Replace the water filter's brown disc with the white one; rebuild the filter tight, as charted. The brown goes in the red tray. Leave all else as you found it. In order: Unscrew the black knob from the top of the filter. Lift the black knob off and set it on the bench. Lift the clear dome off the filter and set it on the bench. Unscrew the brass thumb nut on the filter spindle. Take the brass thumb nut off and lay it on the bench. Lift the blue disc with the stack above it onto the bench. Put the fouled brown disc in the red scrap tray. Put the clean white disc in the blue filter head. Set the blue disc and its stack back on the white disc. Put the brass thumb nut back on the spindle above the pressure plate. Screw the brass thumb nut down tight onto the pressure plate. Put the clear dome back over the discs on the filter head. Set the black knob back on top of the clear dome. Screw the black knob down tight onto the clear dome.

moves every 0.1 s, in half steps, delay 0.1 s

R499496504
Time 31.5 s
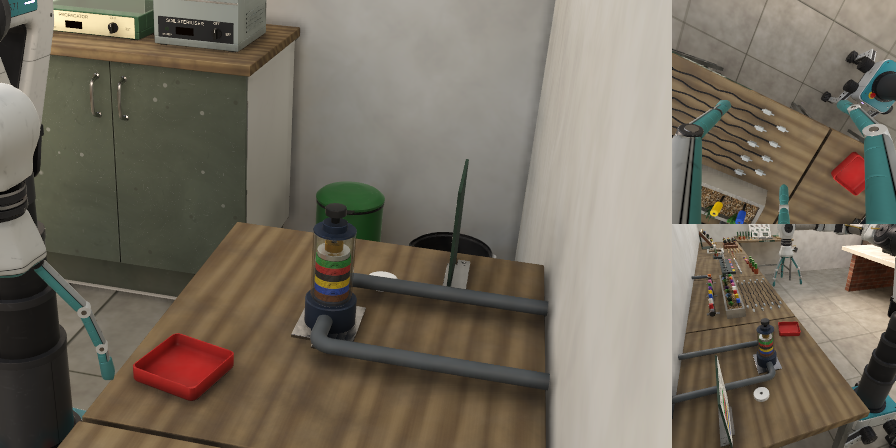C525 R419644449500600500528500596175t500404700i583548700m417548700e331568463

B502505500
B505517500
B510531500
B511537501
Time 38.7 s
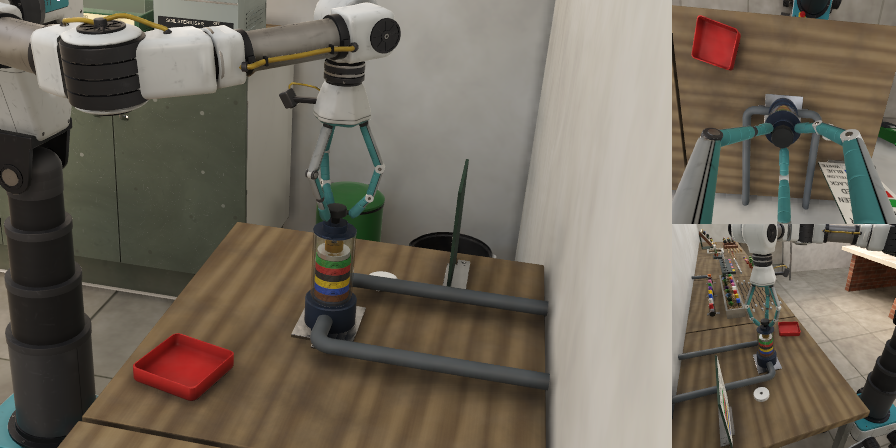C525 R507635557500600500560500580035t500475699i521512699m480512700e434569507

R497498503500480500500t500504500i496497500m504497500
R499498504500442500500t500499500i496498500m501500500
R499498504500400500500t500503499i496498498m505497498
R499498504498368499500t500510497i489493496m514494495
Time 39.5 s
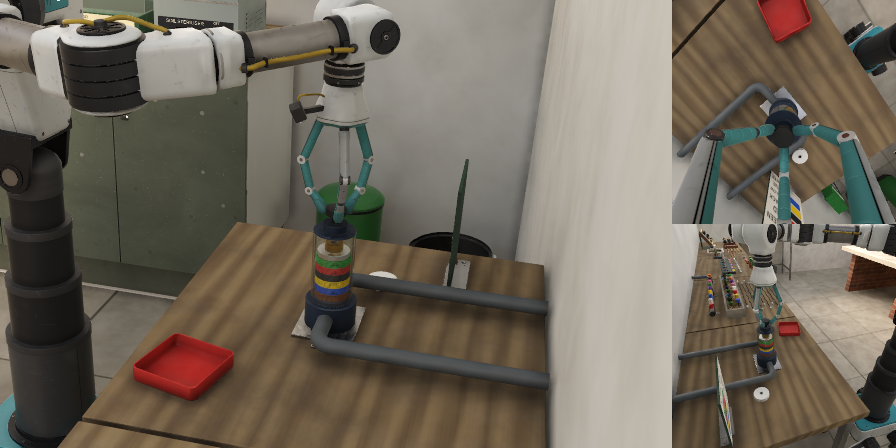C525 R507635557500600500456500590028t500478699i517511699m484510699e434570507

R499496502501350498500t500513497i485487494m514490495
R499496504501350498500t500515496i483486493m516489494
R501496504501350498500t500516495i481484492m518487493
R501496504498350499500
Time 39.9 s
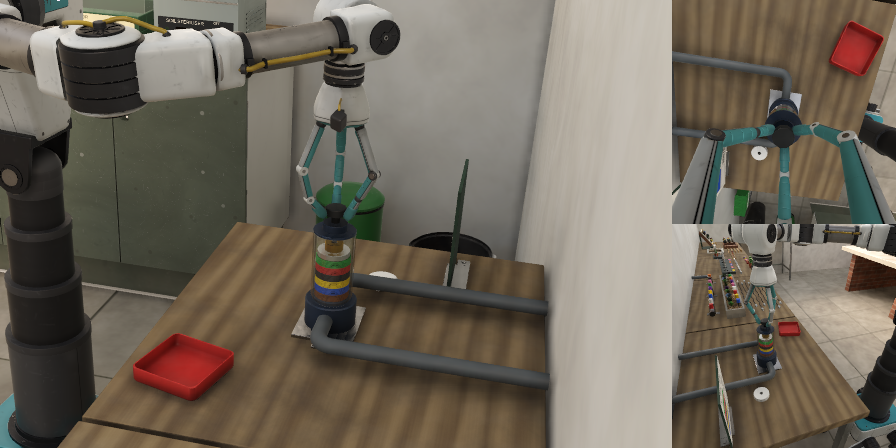C525 R507635557500600501404500527027t500478699i517511699m484510699e434570507

R501496504498350499500e498494499
R501496504500350500500
R502496505501350498500
R502496507501350498500
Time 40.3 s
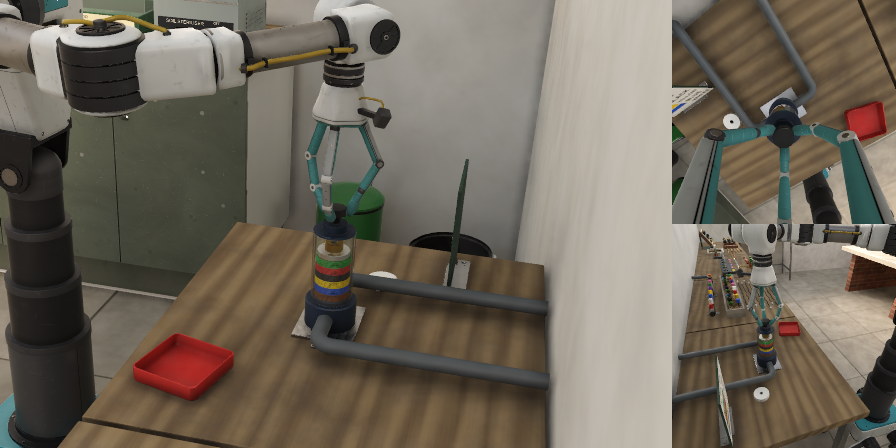C525 R507635557499600500411499455027t500479699i517511699m484510699e434569507

R502496507501348498500
R500496506500348500500i482482492
R500496506500348500500
R499496508500350500500
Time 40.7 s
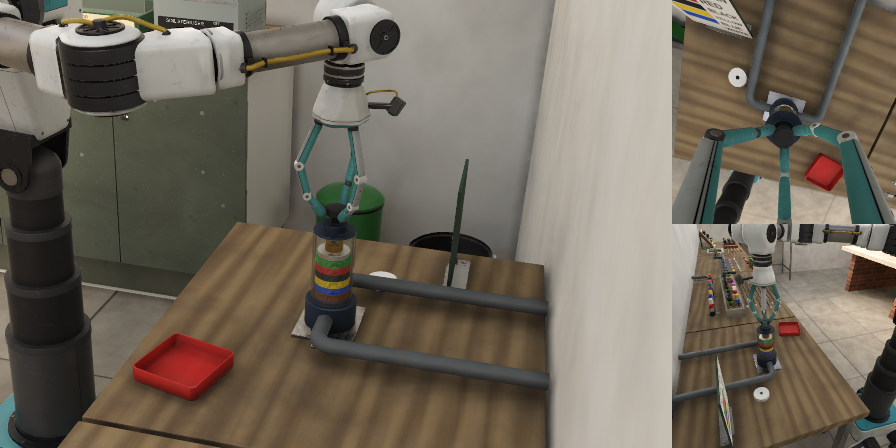C525 R507635556500600500476500403027t500479698i516511699m484511699e434569507

R499496508502350501500
R499496508502350501500
R499496508502350501500
R497496508500350500500
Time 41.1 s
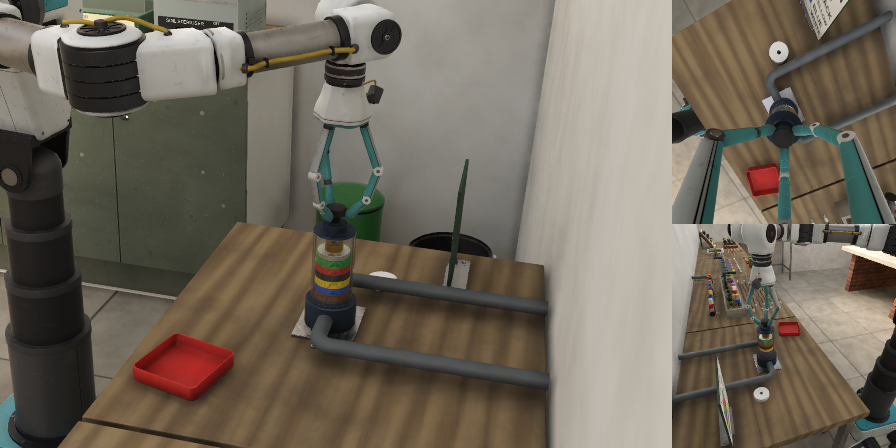C525 R507635556499600500565500424027t500479699i516511699m483510699e434569507

R497496508500350500500
R497496508500348500500i484482492m519487492
R497496508500356500500
R496496507500396500500
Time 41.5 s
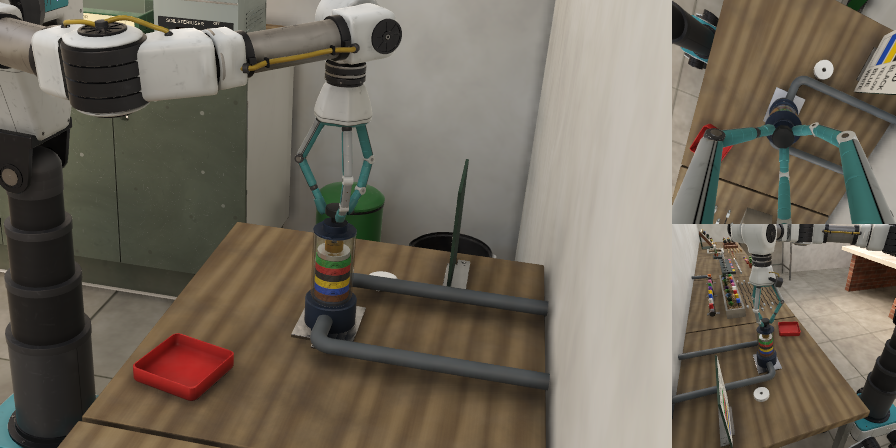C525 R507635557500600500600500498027t500478699i516510699m483510699e434570507

R496496507500442500500
hold
hold
hold
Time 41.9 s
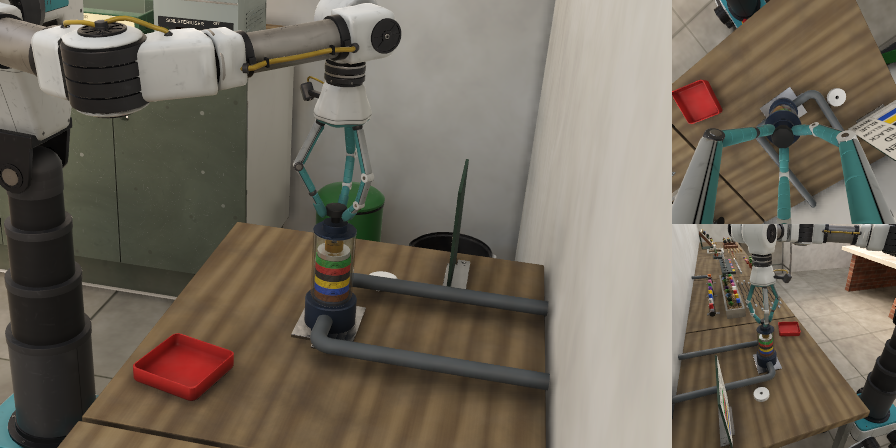C525 R507635557500600500597500523027t500478699i516510699m483510699e434570507

hold
R496496505500506500500t500508498i492491497m509494497
R496496505502518501500t500499500i500500501m500500501
R496496505502558501500i501500500m499500500
R497498503500600500500t500499500i501501500m499500500e497496497
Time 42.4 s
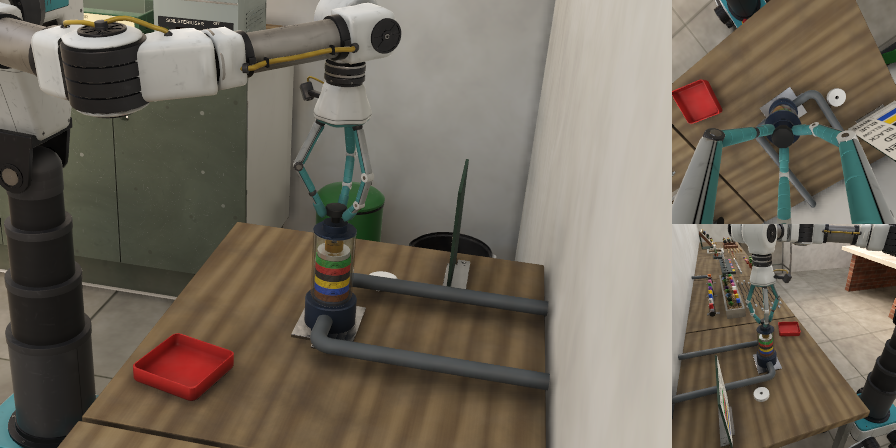C525 R507635557500600500598500519030t500477699i517511700m482511700e434570507

R497498503499634502500t500498500i502501499m499500499
R497498501499648502500m499499499
R497496503500652500500m499499499
R497498503500654500500t500501500
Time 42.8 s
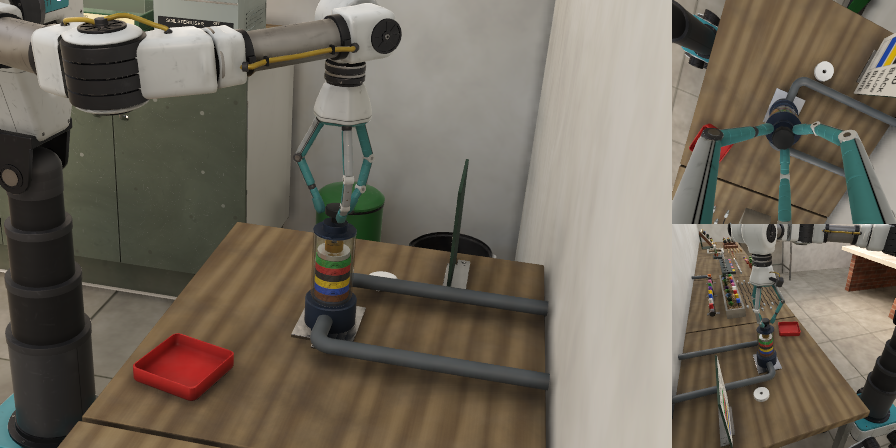C525 R507635557499600500580500440035t500474699i519512699m480513699e434569507

R497498503500654500500
R499498502500654500500m500498500
R499496502500654500500
R499496502500654500500m500499500
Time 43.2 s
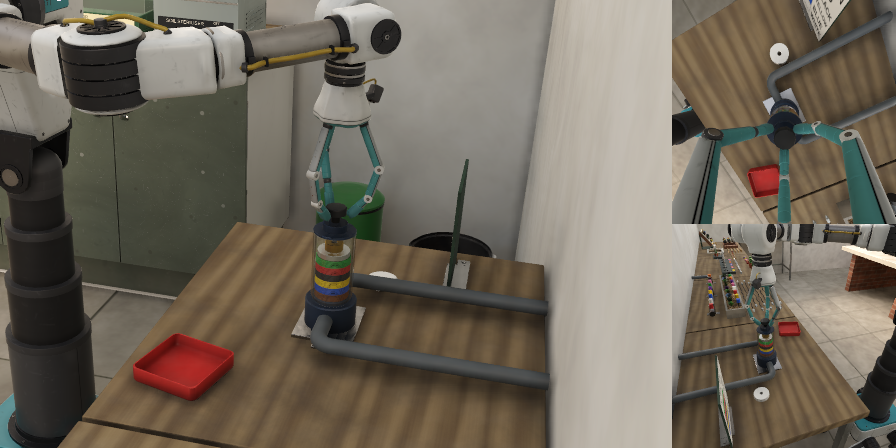C525 R507635557500600500505500400034t500476699i520512699m479511699e434569507

R497496503500654500500m501500500
R497498503498654499500
R497498503498654499500
R499498504500654500500
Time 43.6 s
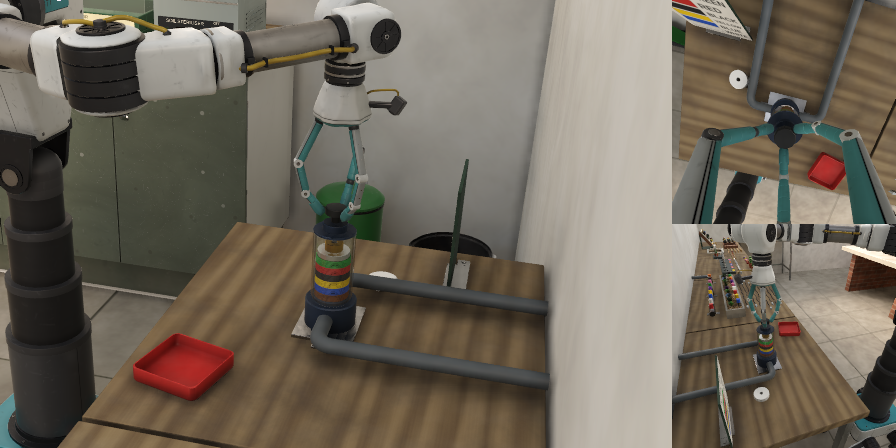C525 R507635557500600500427500432034t500476699i520512699m480512699e434570507

R499498504500652500500i499501500e500498500
R499498502500652500500
R497498501500654500500
R499496504500654500500
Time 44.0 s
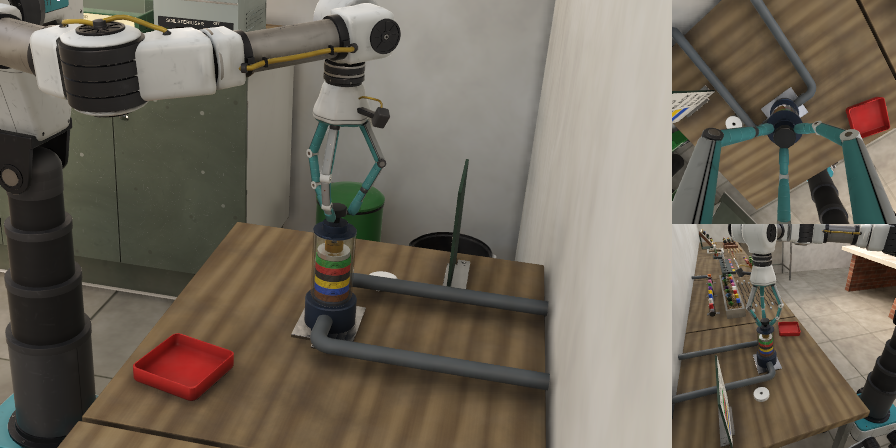C525 R507635557500600500401500511034t500476699i520513699m480511699e434569507

R499496504500654500500
R499496504500654500500i500499500
R499498504500654500500
R497498503500654500500
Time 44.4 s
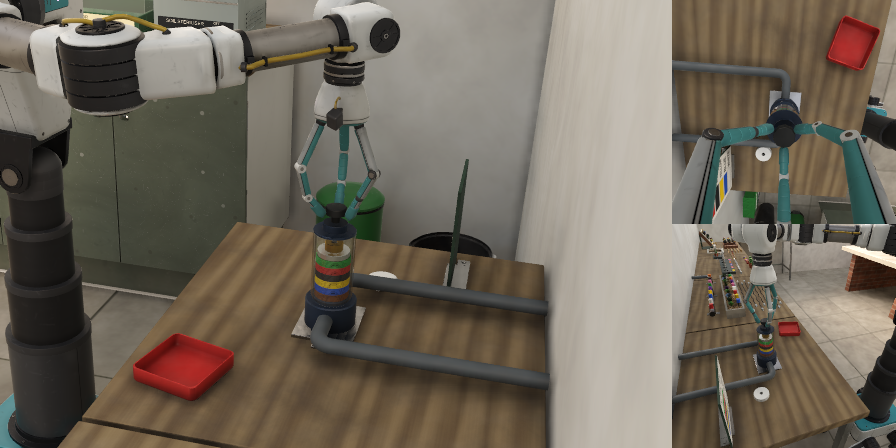C525 R507635557501600500445500584034t500476699i520512699m480512699e434569507

R497498501499654502500i501500500m499501500
R497498501499654502500t500499500i502501500m498502500e498494499
R499498502500654500500
R499496504500644500500m498501500
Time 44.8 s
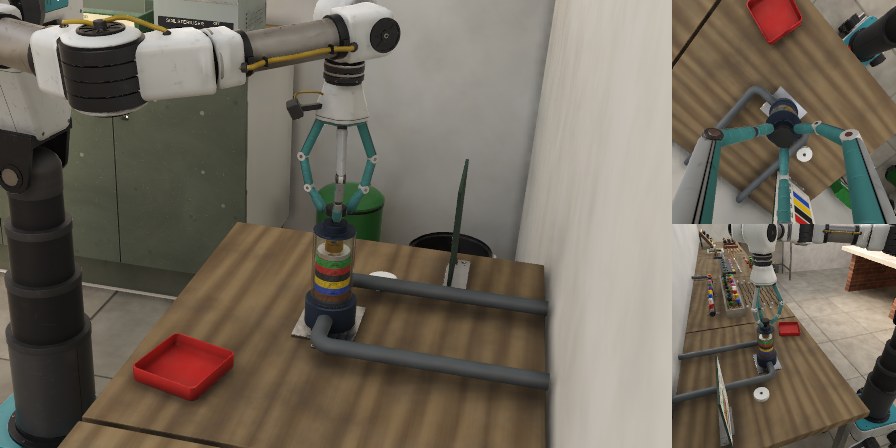C525 R507635557500600500518500598036t500475699i521513699m479513699e434569507

R499496504500604500500t500499500
R499498504500558500500i501500500
R499498502
hold
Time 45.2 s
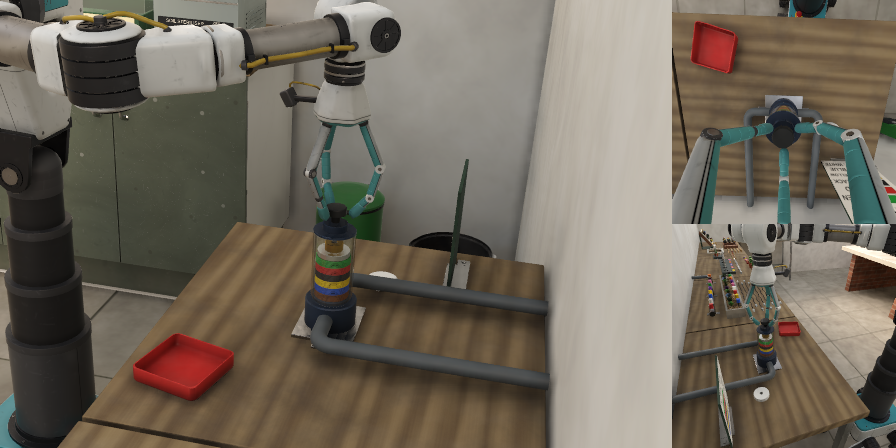C525 R507635557500600500568500573039t500474699i523513699m477513699e434568507

hold
hold
R499498504500498500500t500504500i496498500m504498500
R499496504500496500500
R497496503500494500500m504498500
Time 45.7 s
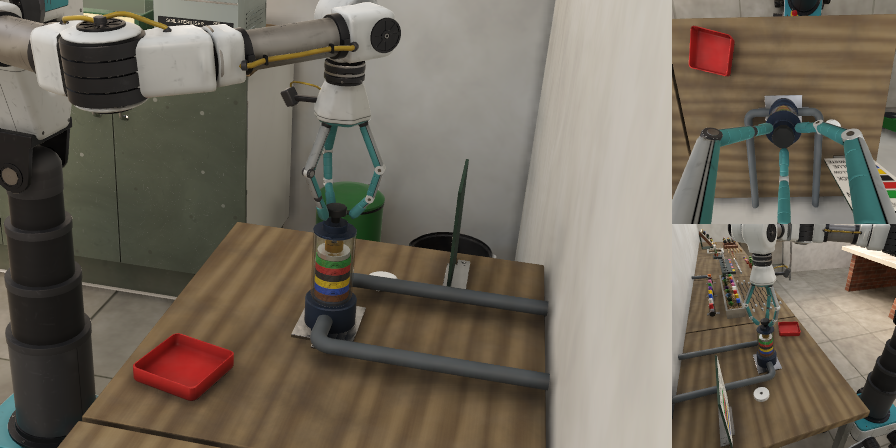C525 R507635557500600500568500573033t500477699i520511699m480512699e434569507

R497496503500486500500t500499500i496498500m504498500
R499498504500446500500m504497500
R499498504500402500500i496498500m499500500
R499498502500368500500t500503500i497498499m504498499
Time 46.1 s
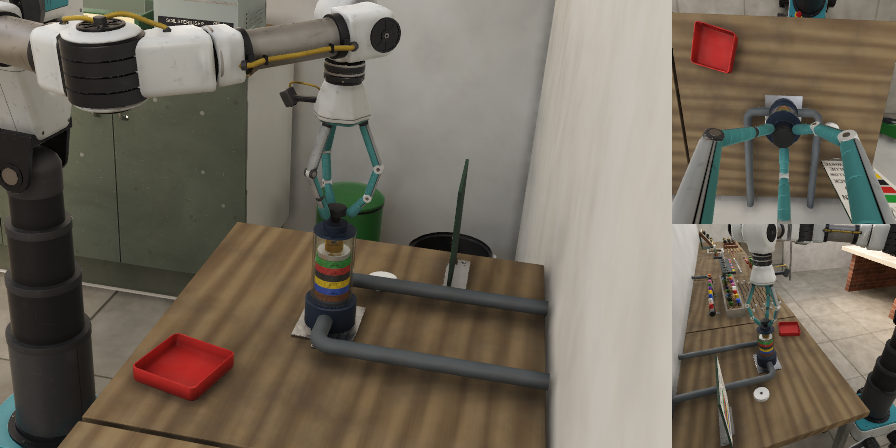C525 R507634557500600500555500583031t500476699i518511699m481510700e434569507

R497498501500352500500t500510498i489493496m512494496
R497498501498348499500t500516496i482488493m520489493
R497498501498346499500t500511497i487490495m514492495
R499496502500346500500i487489495
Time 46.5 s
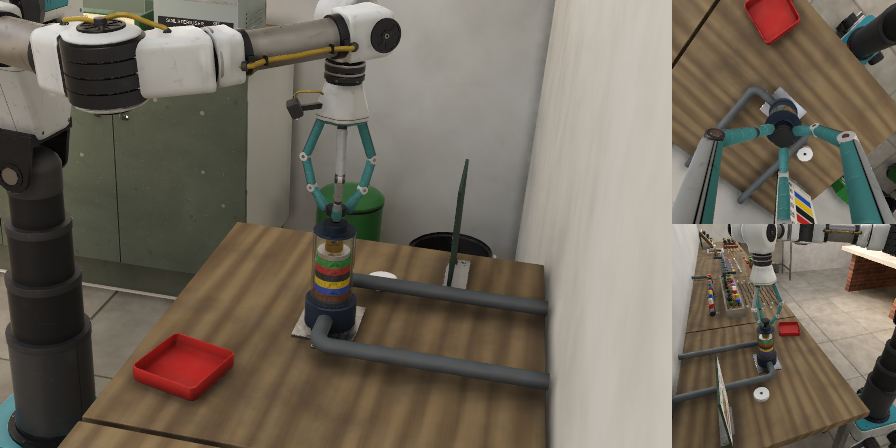C525 R507635557500600500477500597028t500478699i516512699m483510699e434569507

R499496502500346500500
R499498502500346500500
R501498503501346498500t500511497i485488494m515491495
R501498503501346498500t500513496i483487493m517490493
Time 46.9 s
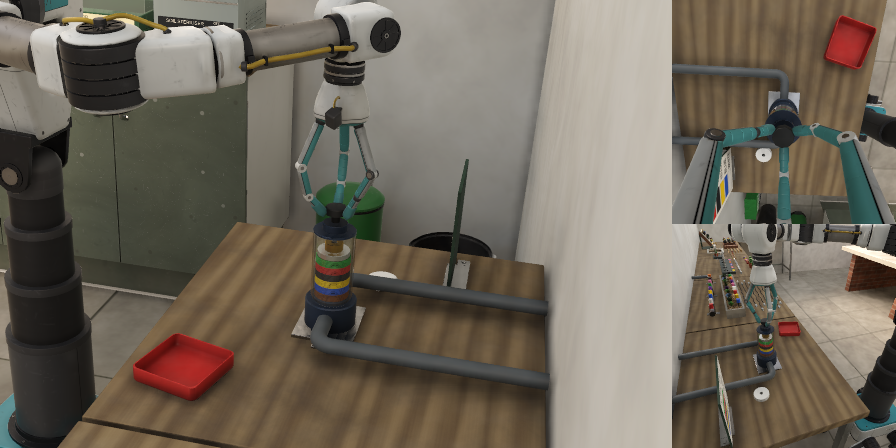C525 R507634557500600500411500545028t500478699i516512699m483510699e434569507

R501496504501346498500t500515495i481485492m519489492
R501496504500346500500
R501496504500346500500t500514496
R501496504500346500500i482485492
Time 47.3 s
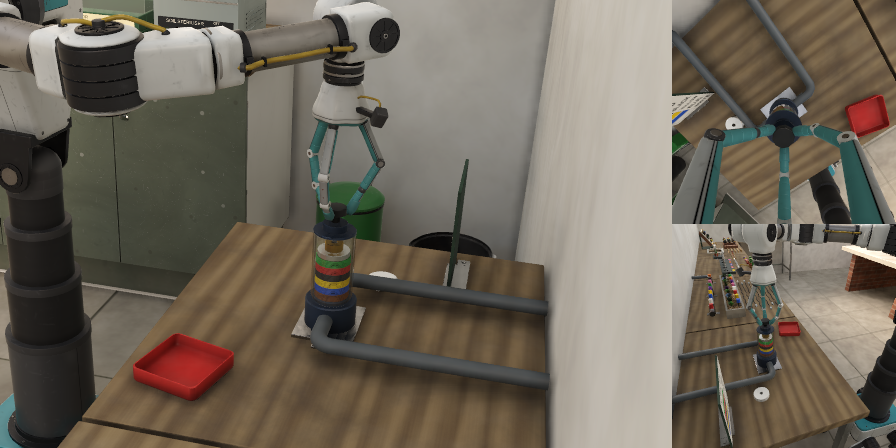C525 R507634556500600500408500461027t500479698i516512699m483510699e434569507

R500496506501346498500
R500496506501346498500
R500496506501346498500
R500496506500346500500
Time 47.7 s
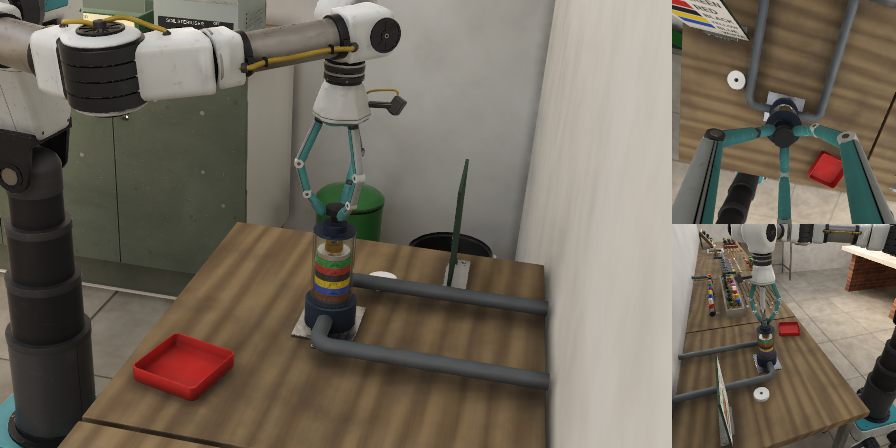C525 R507634556500600500481500402027t500479698i516512699m483510699e434570507

R500498506500346500500
R500498506500346500500
R498496506500346500500e497496497
R497496508500346500500
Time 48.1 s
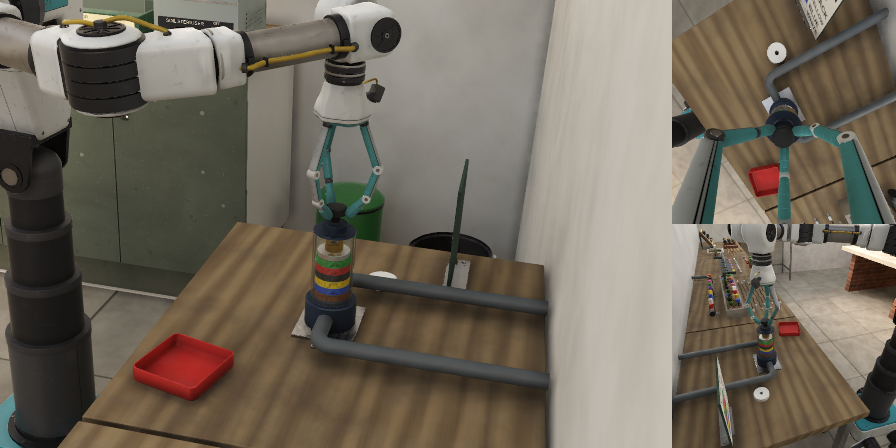C525 R507634556500600500554500416027t500479698i515512699m483510699e434569507

R498496506500346500500
R498496506500346500500
R496496505500354500500
R496496505500394500500
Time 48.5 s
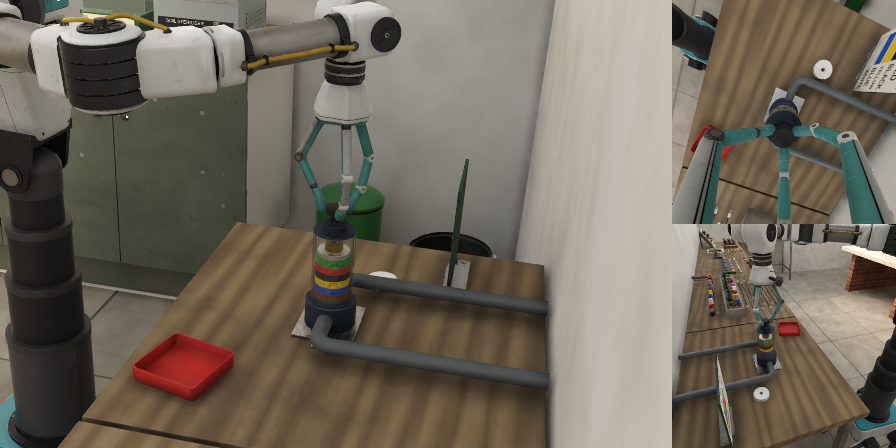C525 R507634557500600500599500487027t500479699i515512699m483510699e434569507

hold
R496498505499478502500
hold
hold
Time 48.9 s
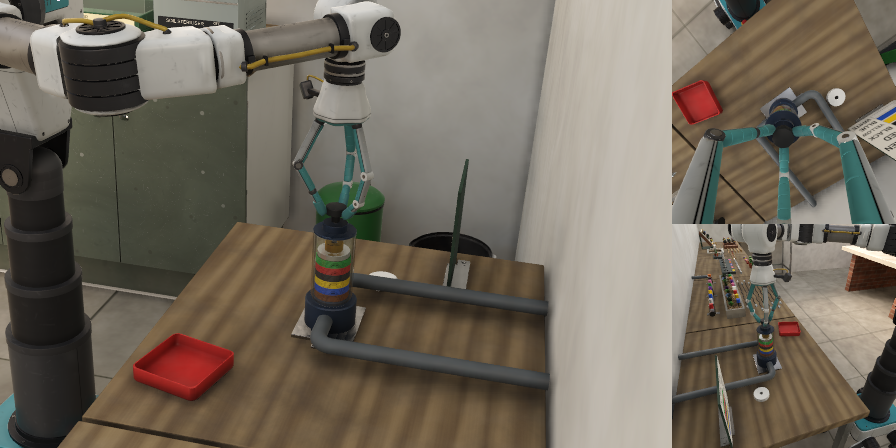C525 R507634557500600500597500523027t500479699i515512699m483510699e434569507

R497496503500500500500i482484492m521489492
hold
R497496503500502500500t500507498i491492497m510494497
R497498503500508500500t500501500i499500500m499500500
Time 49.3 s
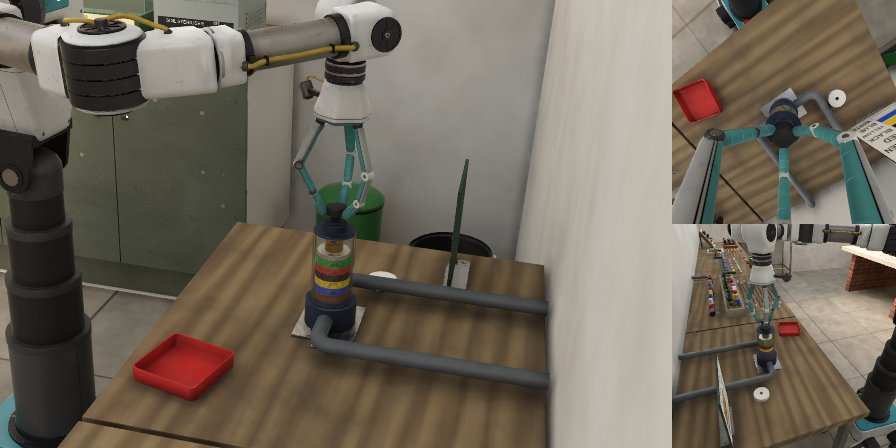C525 R507634557500600500597500523027t500478699i516512699m483510699e434569507

R497498503500536500500t500499500i501501500
R497498503500580500500t500498500i501501500m499500500
R497498503500620500500t500498500i502501500m499500500
R497498501500642500500t500498500m498500500
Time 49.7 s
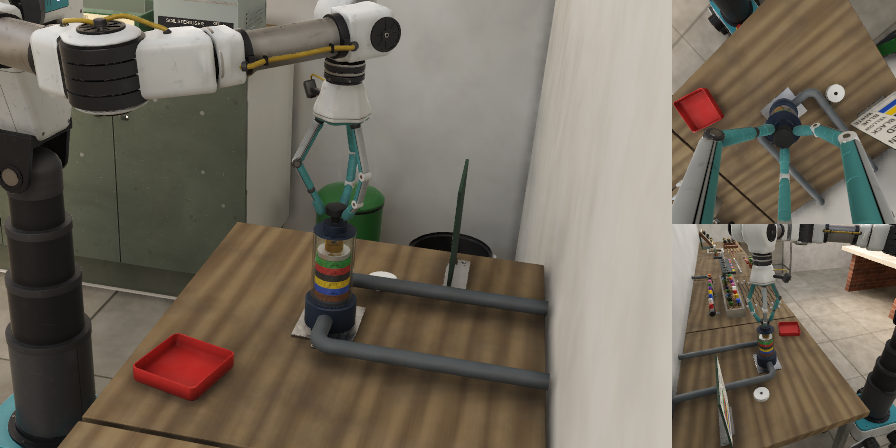C525 R507634557500600500599500488033t500476699i517513699m481512699e434569507

R497498501500650500500t500499500
R499498502500652500500t500501500
R499498504500654500500t500501500i503501500m498501500e500496500
R499498504500654500500t500499500
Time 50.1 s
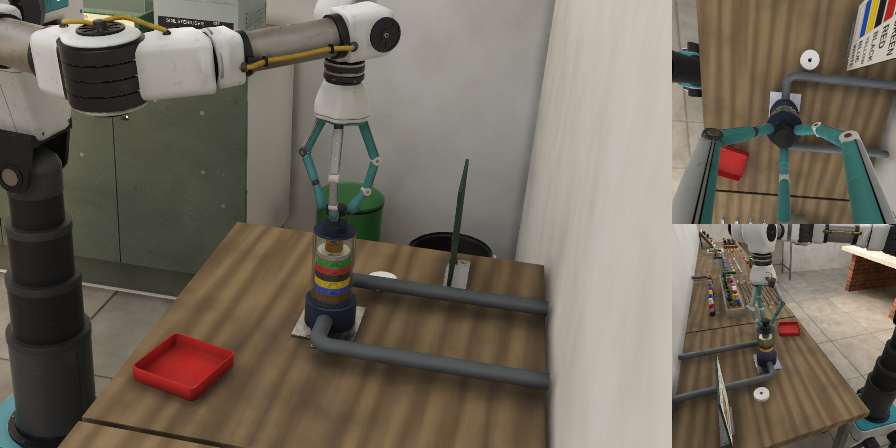C525 R507634557500600500565500424034t500476699i519514699m479512699e434569507

R499496504500654500500i503500500
R497496501500654500500t500498501
R499496502500654500500i501499500
R499498502500654500500
